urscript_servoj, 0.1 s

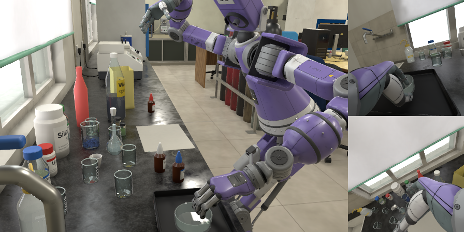R joints 133 45 -51 118 -93 92 -53, 459 -52 1266, 17 80 -57, 86 -41 -32, 96, tips 15 -12 123, 21 106 124, 4 106 125, -13 107 122. L joints 135 114 -136 97 18 7 82, 399 551 830, 49 -20 -85, -84 -39 -39, 21, tips 16 -29 124, 20 -68 125, 3 -63 125, -13 -64 121. Torso joints 386. Camera 591 1204 1302, -16 -93 -32, -99 16 2
servoj([2.3141, 0.7863, -0.8861, 2.0656, -1.6291, 1.6047, -0.9271]) # right
rq_move(0) # right
set_thumb([0.015, -0.012, 0.123]) # right
set_index([0.021, 0.106, 0.124]) # right
set_middle([0.004, 0.106, 0.125]) # right
set_ring([-0.013, 0.107, 0.122]) # right
servoj([2.3619, 1.9813, -2.3703, 1.6853, 0.3074, 0.1249, 1.4254]) # left
rq_move(198) # left
set_thumb([0.016, -0.029, 0.124]) # left
set_index([0.020, -0.068, 0.125]) # left
set_middle([0.003, -0.063, 0.125]) # left
set_ring([-0.013, -0.064, 0.121]) # left
set_torso([0.386])

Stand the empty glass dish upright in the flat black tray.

servoj([2.3604, 1.9808, -2.3688, 1.6858, 0.3074, 0.1245, 1.4257]) # left
rq_move(189) # left
set_thumb([0.015, -0.027, 0.124]) # left
set_index([0.021, -0.067, 0.125]) # left
set_middle([0.004, -0.066, 0.125]) # left
set_ring([-0.013, -0.067, 0.121]) # left
